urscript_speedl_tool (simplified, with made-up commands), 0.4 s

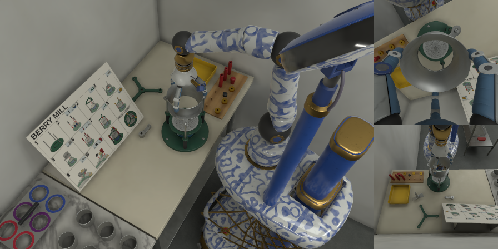R -3 976 825, 1 100 0, -99 1 -13, 129, tips 0 -75 147, 62 38 147, -62 34 148. Base. Camera 1222, 0 82 58, 100 -1 0

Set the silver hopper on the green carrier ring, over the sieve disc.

speedl(in_tool([-0.001, 0.000, 0.014, 0.00, 0.00, 0.13]), a=5)
rq_move(50)
set_thumb([0.000, 0.000, 0.000])
set_index([0.000, 0.000, 0.000])
set_middle([0.000, 0.000, 0.000])
set_base([0.000, 0.000, 0.000])
